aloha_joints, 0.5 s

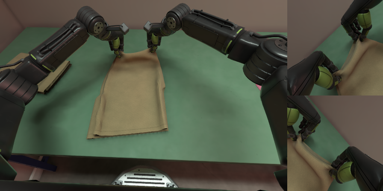R joints 87 16 -89 60 78 -49 21, 666 -11 882, 3 10 -99, 88 47 7, 1, tips 17 33 124, 21 49 125, 4 50 126, -13 47 122, -28 49 109. L joints 69 30 -58 81 53 -71 30, 629 130 882, 0 -7 -100, -97 25 -2, 5, tips 16 -28 124, 19 -48 125, 5 -48 126, -13 -47 122, -28 -49 109. Torso joints 333. Base. Head 2 54. Camera 97 3 1291, 58 2 -81, 4 -100 0
[1.205, 0.524, -1.020, 1.418, 0.924, -1.240, 0.527, 0.05, 0.016, -0.028, 0.124, 0.019, -0.048, 0.125, 0.005, -0.048, 0.126, -0.013, -0.047, 0.122, -0.028, -0.049, 0.109, 1.521, 0.272, -1.548, 1.048, 1.357, -0.848, 0.369, 0.01, 0.017, 0.033, 0.124, 0.021, 0.049, 0.125, 0.004, 0.050, 0.126, -0.013, 0.047, 0.122, -0.028, 0.049, 0.109, 0.333, 0.000, 0.000, 0.000, 0.038, 0.949]

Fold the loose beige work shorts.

[1.237, 0.580, -1.001, 1.589, 0.951, -1.358, 0.618, 0.00, 0.017, -0.046, 0.119, 0.019, -0.037, 0.120, 0.005, -0.042, 0.123, -0.013, -0.048, 0.122, -0.028, -0.050, 0.109, 1.603, 0.380, -1.571, 1.283, 1.331, -0.904, 0.513, 0.00, 0.017, 0.051, 0.118, 0.020, 0.037, 0.120, 0.004, 0.045, 0.123, -0.013, 0.047, 0.122, -0.028, 0.049, 0.109, 0.332, 0.000, 0.000, 0.000, 0.038, 0.949]
